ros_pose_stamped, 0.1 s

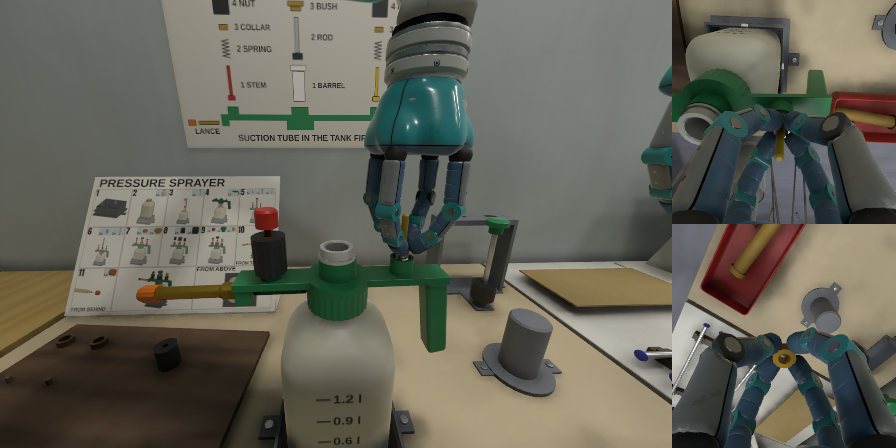R 425 -160 286, -1 0 -100, 97 24 -1, 12, tips 0 -12 123, 12 0 123, 0 13 123, -13 0 123. L 380 49 244, 0 1 -100, 94 -33 -1, 8, tips 0 9 123, 11 0 123, 0 -12 122, -10 0 123. Base. Head 22 17. Camera 164 34 321, 89 35 -30, 37 -93 0
right_pose: {position: {x: 0.4246, y: -0.1596, z: 0.2856}, orientation: {x: -0.618, y: -0.786, z: 0.002, w: 0.002}}
right_gripper: {position: 0.0119}
right_thumb: {thumb_x: 0.0000, thumb_y: -0.0119, thumb_z: 0.1230}
right_index: {index_x: 0.0123, index_y: 0.0000, index_z: 0.1231}
right_middle: {middle_x: 0.0000, middle_y: 0.0134, middle_z: 0.1228}
right_ring: {ring_x: -0.0130, ring_y: 0.0000, ring_z: 0.1231}
left_pose: {position: {x: 0.3801, y: 0.0491, z: 0.2439}, orientation: {x: -0.815, y: -0.579, z: -0.002, w: 0.007}}
left_gripper: {position: 0.0079}
left_thumb: {thumb_x: 0.0000, thumb_y: 0.0093, thumb_z: 0.1230}
left_index: {index_x: 0.0111, index_y: 0.0000, index_z: 0.1228}
left_middle: {middle_x: 0.0000, middle_y: -0.0120, middle_z: 0.1224}
left_ring: {ring_x: -0.0100, ring_y: 0.0000, ring_z: 0.1232}
base: {forward: 0.0000, left: 0.0000, turn_left: 0.000}
head: {pan: 0.376, tilt: 0.300}

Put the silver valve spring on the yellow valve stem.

right_gripper: {position: 0.0000}
right_thumb: {thumb_x: 0.0000, thumb_y: -0.0048, thumb_z: 0.1196}
right_index: {index_x: 0.0023, index_y: -0.0010, index_z: 0.1181}
right_middle: {middle_x: 0.0010, middle_y: 0.0043, middle_z: 0.1178}
right_ring: {ring_x: -0.0030, ring_y: -0.0010, ring_z: 0.1181}
left_pose: {position: {x: 0.3803, y: 0.0489, z: 0.2396}, orientation: {x: -0.815, y: -0.579, z: -0.002, w: 0.006}}
left_gripper: {position: 0.0000}
left_thumb: {thumb_x: 0.0000, thumb_y: 0.0037, thumb_z: 0.1203}
left_index: {index_x: 0.0009, index_y: 0.0000, index_z: 0.1176}
left_middle: {middle_x: -0.0010, middle_y: -0.0014, middle_z: 0.1168}
left_ring: {ring_x: -0.0004, ring_y: 0.0000, ring_z: 0.1180}
